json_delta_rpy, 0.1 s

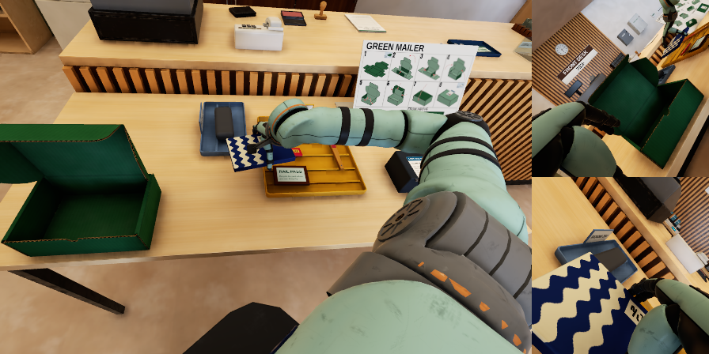R 441 -364 896, 4 -1 -100, 92 -39 4, 81, tips 13 -22 97, 18 100 97, 4 99 100. L 431 301 983, 23 -32 -92, -53 75 -40, 81, tips 13 10 103, 17 -89 104, 3 -89 105. Base. Head -41 46. Camera 120 -52 1356, 42 -45 -79, -64 -76 9

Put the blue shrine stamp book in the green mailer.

{"right": {"position": {"x": -4.5, "y": 23.4, "z": 0.3}, "rotation": {"roll": 0.1, "pitch": 0.0, "yaw": 1.0}}}
